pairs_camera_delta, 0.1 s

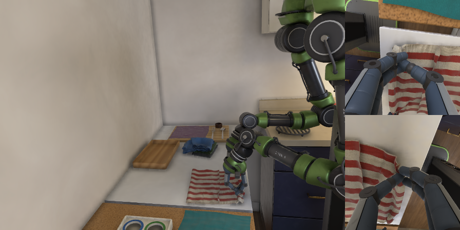R 316 250 1187, 14 96 26, 98 -16 6, 0, tips 0 -6 145, 12 3 146, -12 6 147. L 263 310 992, 14 95 26, -97 8 23, 0, tips 0 0 141, 12 1 144, -12 2 144. Base. Camera 644, -9 -96 -27

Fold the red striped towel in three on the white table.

R: position x=-14 y=-13 z=-2 rotation rx=-0.4 ry=+0.1 rz=-1.6 thumb thumb_x=+0 thumb_y=+29 thumb_z=-19 index index_x=+0 index_y=-24 index_z=-14 middle middle_x=+0 middle_y=-24 middle_z=-13 | L: position x=-12 y=-12 z=-2 rotation rx=-0.4 ry=+0.4 rz=-1.2 thumb thumb_x=+0 thumb_y=-20 thumb_z=-14 index index_x=+0 index_y=+18 index_z=-11 middle middle_x=+0 middle_y=+17 middle_z=-11 | base forward=+0 left=+0 turn_left=+0.0
